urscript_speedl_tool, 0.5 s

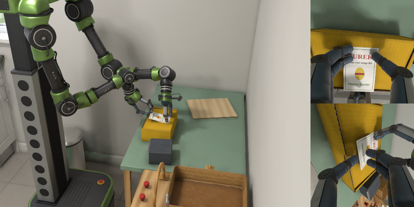R -31 990 1672, 73 67 -15, 66 -74 -13, 15, tips 0 -16 145, 12 15 146, -12 16 147. L 72 1008 1646, 8 100 -2, -21 0 -98, 36, tips 0 27 146, 12 -26 146, -12 -25 146. Base. Camera 1905, 0 49 87, 100 -1 0

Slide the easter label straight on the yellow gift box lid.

speedl(in_tool([-0.061, -0.048, -0.089, -0.31, 0.00, 0.00]), a=5) # right
rq_move(193) # right
set_thumb([0.000, -0.012, 0.000]) # right
set_index([0.000, 0.013, 0.000]) # right
set_middle([0.000, 0.012, 0.000]) # right
speedl(in_tool([-0.021, -0.001, -0.010, 0.00, 0.00, 0.00]), a=5) # left
rq_move(178) # left
set_thumb([0.000, 0.000, 0.000]) # left
set_index([0.000, 0.000, 0.000]) # left
set_middle([0.000, -0.002, 0.001]) # left
set_base([0.000, 0.000, 0.000])
